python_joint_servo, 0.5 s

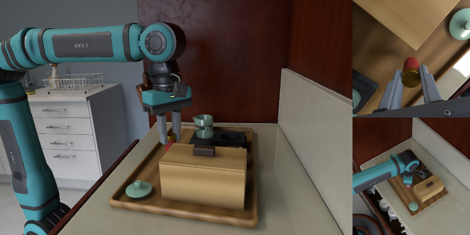R joints 4 -9 100 0 89 -144, 564 -40 91, 0 0 -100, -64 -77 1, 26. Camera 735 -555 311, -27 91 -30, 96 27 -6
arm.servo_j([0.076, -0.153, 1.749, -0.004, 1.546, -2.520])
arm.gripper.move(0.026)

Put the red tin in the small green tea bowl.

arm.servo_j([-0.134, -0.066, 1.612, 0.002, 1.594, -2.311])
arm.gripper.move(0.021)
